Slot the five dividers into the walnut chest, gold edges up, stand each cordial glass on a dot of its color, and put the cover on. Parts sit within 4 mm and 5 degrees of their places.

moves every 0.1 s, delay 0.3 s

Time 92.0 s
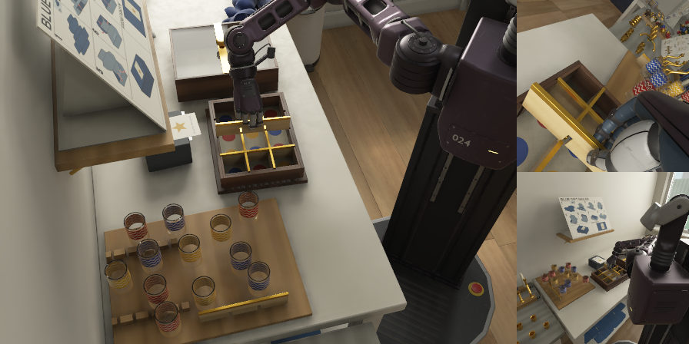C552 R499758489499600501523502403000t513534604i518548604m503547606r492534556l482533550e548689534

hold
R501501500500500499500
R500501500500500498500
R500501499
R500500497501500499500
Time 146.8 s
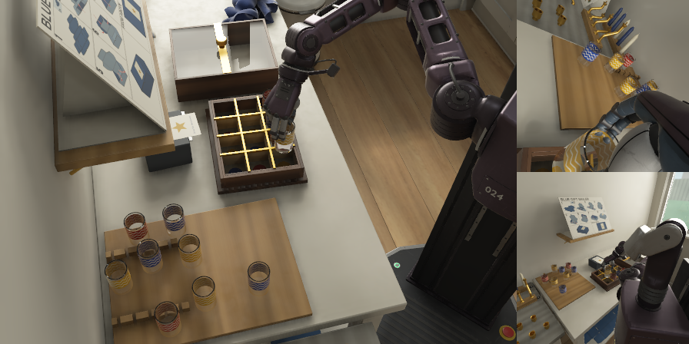C552 R517740469500600500453499412037t513513604i520564605m505564605r492535547l482535543e585681516

R501508499
R501520500
R500528500
R499532499
R500530499
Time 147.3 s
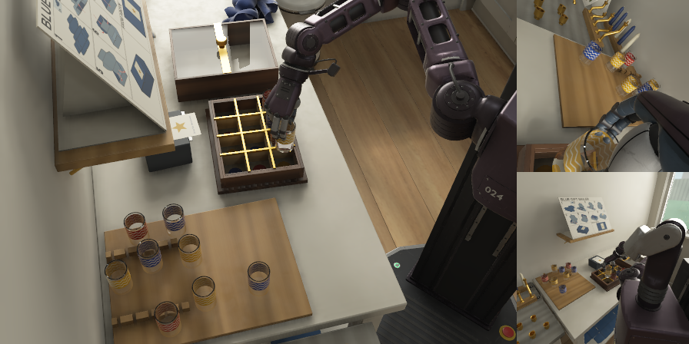C552 R517743469500600500453500412037t513513604i520564605m505564605r492535547l482535543e584682516

R501526499
R501519499
R500513498
R500507498
hold
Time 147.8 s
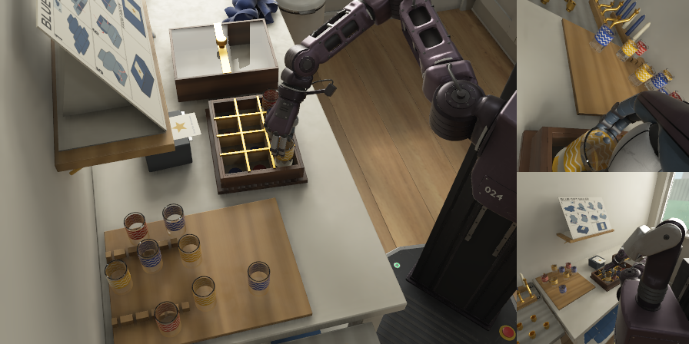C552 R517758469500600500453500412037t513513604i520564605m505564605r492535547l482535543e580688517

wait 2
Rt500510499i500495499m500495499r500501500
Rt500502500i500499500m500499500r500501500
Rt500498500i500502500m500502500r500499500
Rt500497500i500504500m500504500r500499500
Rt500493500i500509500m500508500r500499501l500499501
R500499499t500489500i500512500m500511500r500500502
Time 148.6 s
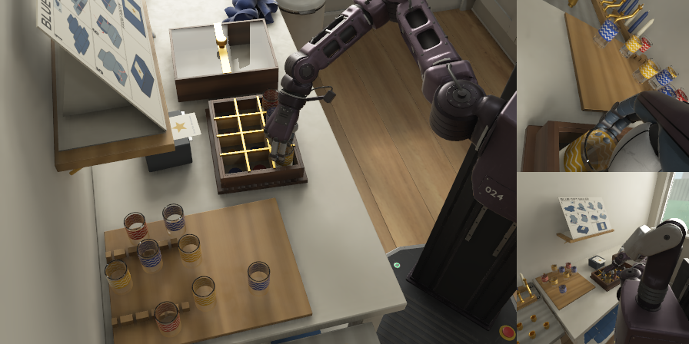C552 R517761469500600500452500412040t513512605i520564605m505565605r492535547l482535543e579689517

Rt500492500i500508500r500499505l500499503
Rt500496500r500499504
Rl501499505
Rr500500502
R500495498l500499503
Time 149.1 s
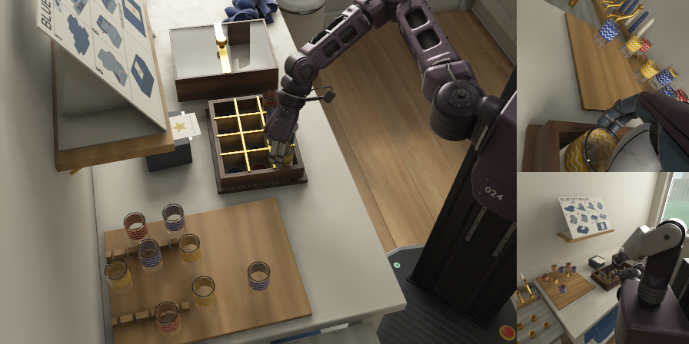C552 R517761469500600500453500412062t513502605i520576605m505576605r492534551l482534545e579689517

R499482497r500500502
R495474492500501500500r500500502l500500501
R485476479500504500500
R475483467500506500500
R469493460500506500500
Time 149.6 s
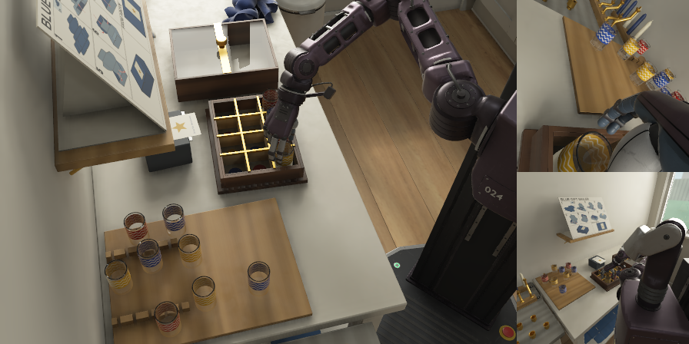C552 R516755468500600500452500412062t513502605i520576605m505577605r492533554l482533549e580686516

R468498458500507500500
R468500457500507500500
R469500458500507501500
R468500457500507501500
R468500458500507501500
